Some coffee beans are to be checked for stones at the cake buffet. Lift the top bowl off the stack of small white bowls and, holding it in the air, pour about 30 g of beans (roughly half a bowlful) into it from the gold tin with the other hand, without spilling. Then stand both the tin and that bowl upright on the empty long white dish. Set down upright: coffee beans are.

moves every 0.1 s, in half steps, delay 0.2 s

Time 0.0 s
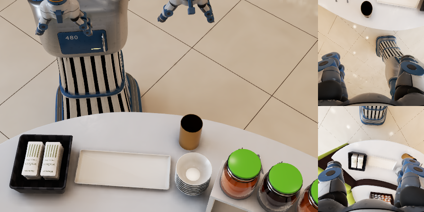C556 R433747488500600500599500511114t500428616i515570617m485570617e380685543 L523742498500600500401500489115t500572616i515429617m485429617e504683573

hold
R500504500 L500504500
R500516500e500518500 L500516500e500518500
R500534500e500536500 L499534503e500536500
R500546500e500544500 L499546503e500544500
R500550500e500542500 L500550500e500542500
R499546503e500540500 L500546500e502540499
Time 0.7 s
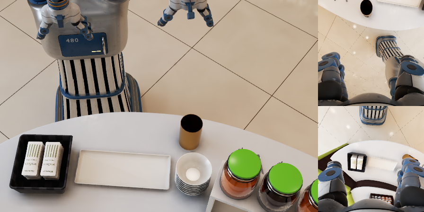C556 R433752488500600500599500511114t500428616i515570617m485570617e380689543 L523747498500600500401500489115t500572616i515429617m485429617e504687573

R499540503e500540500 L500540500e500540500
R500538500e500540500 L500538500e500540500
R500538500e500540500 L498536501e500540500
R500530500e498538501 L500530500e498540501
R499514503e499528503 L501516502e498528501
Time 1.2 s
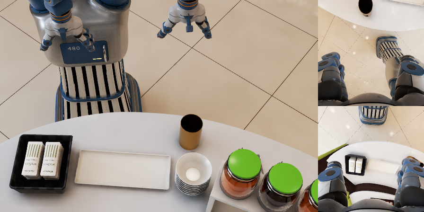C556 R433765488500600500599500511114t500428616i515570617m485570617e380701543 L523760498500600500401500489115t500572616i515429617m485429617e504699572

hold
L498498501
hold
hold
R506506498502506496500i500499500m500499500 L499506496500504500500t500499500i500501500m500501500
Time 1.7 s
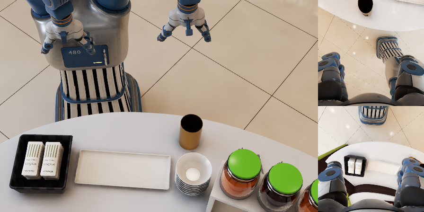C556 R434768488500600500599500511114t500428616i515570617m485570617e380706543 L523763498500600500401500489115t500572616i515429617m485429617e504705573

R513512498504512492500t500505500i500495500m500495500 L500510490499510498500t500494500i500507500m500507500
R525520498508520487500 L502518477498516497500t500488500i500512500m500512500
R535528495509528482500t500504500i500497500m500497500 L500524468497520495500t500488500i500511500m500511500
R543536495513534477500t500506502i500496501m500496501 L501530463496526493500t500489499i500510499m500510499
R548540496515540473500t500501500i500499500m500499500 L502536457494530492500t500489499i500511499m500511499
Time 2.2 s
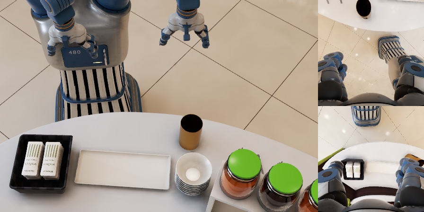C556 R438771487508600504600492499110t500433616i515566618m485566618e381708541 L523766494502600499400502498104t500564616i515438618m485438618e504705570

R552542494514542471500t500505501i500496501m500496501 L501538456494532492500t500489500i500511500m500511500
R553542496516542470500t500510502i500492502m500492502 L501536456496532493500t500488500i500512500m500512500
R551542497517542472500t500498499i500501499m500501499 L501536456496532493500t500488500i500512500m500512500
R553542496515542473500 L501536456493532493500t500488500i500512500m500512500
R553542496514544471500 L501536456493532493500t500488500i500512500m500512500
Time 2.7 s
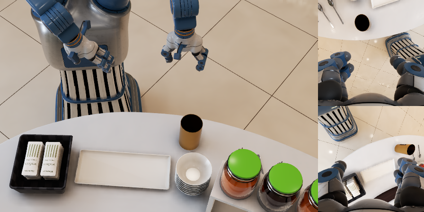C556 R451783486536593510586471459098t500440618i515561619m485561619e381712536 L524776482507600494404509528073t500548616i515453617m485453617e504710561

R553542496516542470500 L500536457494532492500t500497500i500502500m500502500
R553542496516542470500 L501536456494532492500t500489497i500509498m500509498
R553542496514542471500 L500536454496532493500t500496500i500504500m500504500
R551542497514542471500 L501538456496532493500t500493498i500506499m500506499
R552542499516542470500 L502536457494532492500t500486495i500512497m500512497
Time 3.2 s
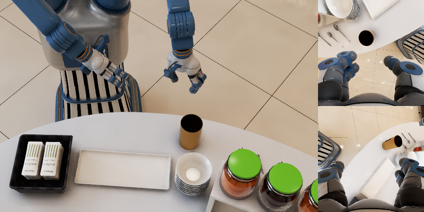C556 R466795484562578502552461424108t500434616i515564617m485564617e381717529 L524786469511598485418517555048t500535615i515465617m485465617e505716553

R554542497516544470500 L501536456494532492500t500498500i500501500m500501500
R554544495514544471500 L502536453494530494500t500504502i500498501m500498501
R558546492515542473500 L505538453494528494500
R564548491515542473500 L505538453496528493500
R567550488514542471500 L504538452497526495500
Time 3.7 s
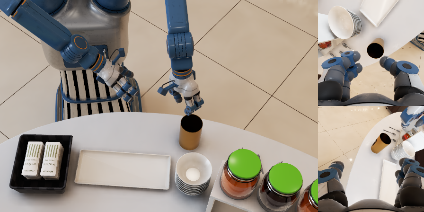C556 R481808482578560483506466406108t500434616i515565617m485565617e379731518 L525797456512597477440525576038t500530615i515469617m485469617e507724543

R568552486513544469500 L507538449497524495500
R570552482516544470500 L507538449496522493500
R571552483514542471500 L505536451494522494500
R563548486511538473500 L506532455495520496500
R553540489510532476500 L505528465498518497500
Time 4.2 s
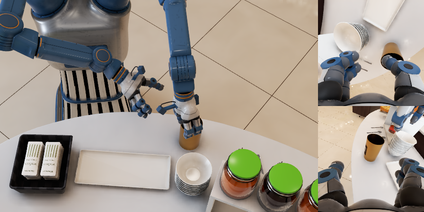C556 R500822478580543458460485409108t500434616i515565617m485565617e383768504 L526808442511595472461530587044t500533616i515468617m485468617e507738533

R538526491508524483500 L502520474498512497500
R524516496503516491500 L502512484498508497500
R512508499501508494500 L500504493
hold
L500498500
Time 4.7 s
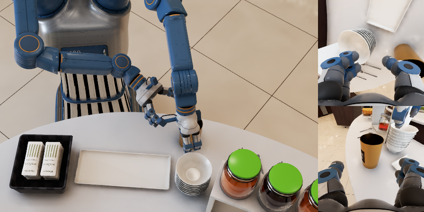C556 R511831475574535443439500421108t500434616i515565617m485565617e395793506 L527814434510594468474533591044t500534616i515468617m485468617e506750526

R501498502
hold
hold
hold
R499498503
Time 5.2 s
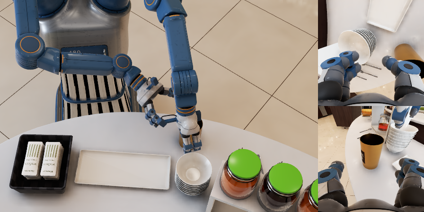C556 R511831475574534442439500421108t500434616i515565617m485565617e396794506 L527814434510594468474533591044t500534616i515468617m485468617e506751526

hold
R500498500
hold
hold
R515512490t500505500i500495500m500495500 L503510493497500499500t500495500i500505500m500505500
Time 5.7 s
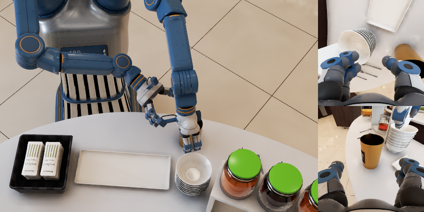C556 R511831475574534442439500421108t500434616i515565617m485565617e396794506 L527814434510594468474533591044t500534616i515468617m485468617e506751526

R532526476 L505522487496500501500
R551540461i500495500m500495500 L508534483t500495500i500505500m500505500
R564546452t500504500i500495500m500495500 L507538481497500499500t500495500i500505500m500505500
R564544452t500504500i500495500m500495500 L504534485t500495500i500505500m500505500
R556536457t500504500i500495500m500495500 L503524491t500495500i500505500m500505500
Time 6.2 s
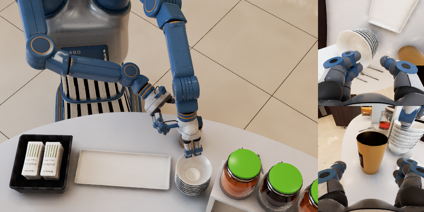C556 R520838468574534442439500421099t500438616i515560617m485560617e404797508 L528820431509594466474535590035t500529616i515472617m485472617e506756524

R539522471t500504500i500495500m500495500 L501516494t500495500i500505500m500505500
R522510485t500504500i500495500m500495500 L501510497t500495500i500505500m500505500
Rt500504500i500495500m500495500 Lt500495500i500505500m500505500
Rt500504500i500495500m500495500 L500500500t500495500i500505500m500505500
R500498500t500504500i500495500m500495500 Lt500494500i500506500m500506500
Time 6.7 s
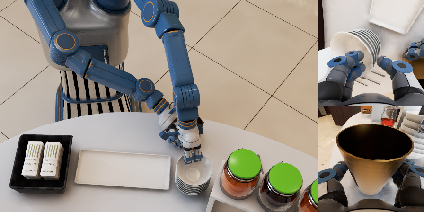C556 R531845460574534443439500421086t500444616i515553617m485553617e422801517 L529825428510593466474536590022t500522616i515478618m485478618e504764521

Rt500504500i500495500m500495500 Lt500494500i500506500m500506500
Rt500504500i500495500m500495500 Lt500494500i500506500m500506500
Rt500504500i500495500m500495500 Lt500494499i500507502m500507502
Rt500504500i500499500m500495500 Lt500494500i500507502m500507502
Rt500504500i500501500m500495500 Lt500499499i500508500m500508500
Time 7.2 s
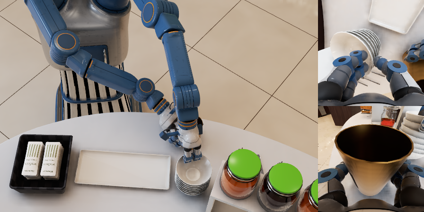C556 R531845460574534442439500421075t500449616i515547617m485546617e422801517 L529825428510593466474536590007t500515616i515485618m485485618e504764521

Rt500505500m500495500
Ri500495500m500496500 Lt500491494i500509495m500509495
Rt500514498i500487499m500488499 Lt500482487i500514491m500515491
Rt500523494i500480496m500481496 Lt500476480i500519486m500519486
Rt500525493i500480496m500479495 Lt500478481
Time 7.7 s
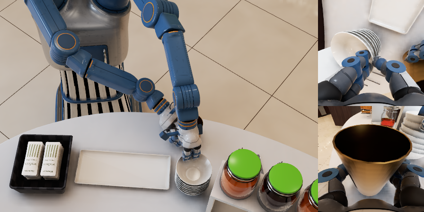C556 R531845460574534442439500421069t500453616i515545617m485544617e422801517 L529825428510593466474536590000t500513616i515491620m485491620e504764521

Rt500526492i500478495m500477494 Lt500479482m499519486
Lt500480483
Rt500525493
hold
hold
